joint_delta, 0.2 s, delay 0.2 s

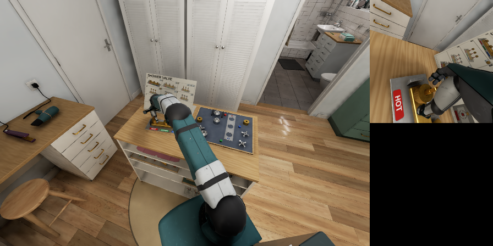R joints -5 65 55 30 0, 777 77 61, -11 -1 -99, 99 8 -11, 67, tips 14 5 124, 24 87 126, 6 87 125. Torso joints 659. Base. Head -21 46. Camera -11 144 774, 66 -25 -71, -37 -93 -1

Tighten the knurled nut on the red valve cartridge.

R499496507497502499t500500500m500501500 B500500500
